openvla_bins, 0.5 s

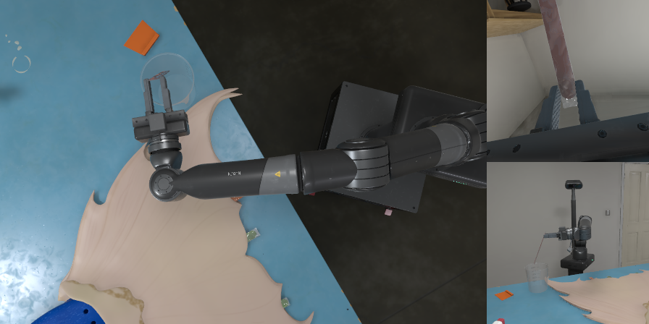R -192 -171 829, -17 -98 11, -99 17 0, 24. Camera 1145, -1 -7 -100

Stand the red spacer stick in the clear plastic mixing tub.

127 128 196 128 128 128 35
